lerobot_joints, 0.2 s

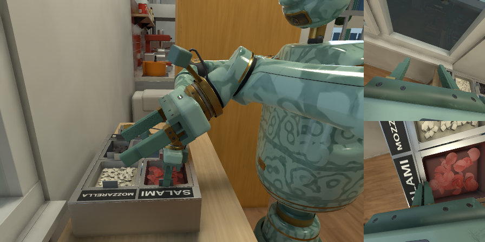R joints 96 -3 -108 81 108 -84 107, 463 75 141, 16 1 -99, 6 -100 0, 3. L joints 120 72 -106 135 68 -90 109, 509 320 383, 85 17 -50, 20 -98 1, 72. Torso joints 361. Base. Camera 437 643 541, -3 -94 -34, -100 2 2
{"right_j1.pos": 95.8, "right_j2.pos": -3.0, "right_j3.pos": -107.7, "right_j4.pos": 80.5, "right_j5.pos": 107.6, "right_j6.pos": -84.3, "right_j7.pos": 107.1, "right_grip.pos": 3, "left_j1.pos": 119.8, "left_j2.pos": 71.5, "left_j3.pos": -105.8, "left_j4.pos": 135.3, "left_j5.pos": 68.1, "left_j6.pos": -90.5, "left_j7.pos": 109.3, "left_grip.pos": 65, "t1.pos": 361.2, "forward.pos": 0.0, "left.pos": 0.0, "turn_left.pos": 0.0}

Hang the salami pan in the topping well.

{"right_j1.pos": 95.8, "right_j2.pos": -3.6, "right_j3.pos": -108.3, "right_j4.pos": 80.6, "right_j5.pos": 107.8, "right_j6.pos": -84.9, "right_j7.pos": 108.0, "right_grip.pos": 0, "left_j1.pos": 119.8, "left_j2.pos": 71.5, "left_j3.pos": -105.8, "left_j4.pos": 135.4, "left_j5.pos": 68.1, "left_j6.pos": -90.5, "left_j7.pos": 109.4, "left_grip.pos": 65, "t1.pos": 361.3, "forward.pos": 0.1, "left.pos": 0.1, "turn_left.pos": 0.0}
